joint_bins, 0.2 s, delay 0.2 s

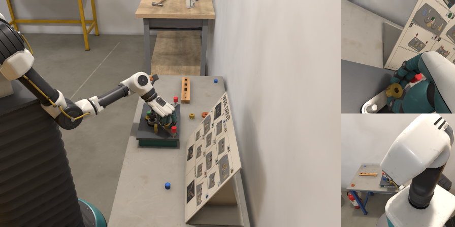R joints 19 2 79 -33 -81 68, 508 -347 886, 4 -2 -100, 39 -92 4, 19, tips 15 30 124, 23 64 126, 6 63 125, -10 43 56, -22 41 51. Torso joints 443. Base. Camera -205 -1175 1696, 55 62 -57, 75 -67 0

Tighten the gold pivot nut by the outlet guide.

126 129 131 131 131 124 48 126 119 130 129 135 130 128 132 129 128 128 128 128 128 128 128 128 128 128
